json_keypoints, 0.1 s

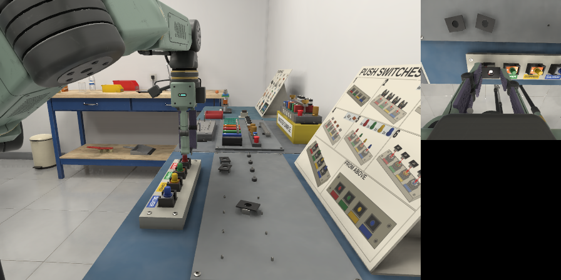R 609 78 76, 0 -1 -100, -25 -97 1, 37. Base. Camera 541 -551 246, 19 95 -25, 98 -20 0
{"arm": {"points": [608.9, 79.5, 195.6, 616.4, 106.0, 75.4, 602.1, 51.0, 75.8]}, "base": [0.0, 0.0, 0.000]}

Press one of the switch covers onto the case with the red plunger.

{"arm": {"points": [605.4, 89.1, 194.7, 611.3, 110.5, 74.7, 599.6, 67.6, 74.7]}, "base": [-0.1, -0.2, 0.000]}
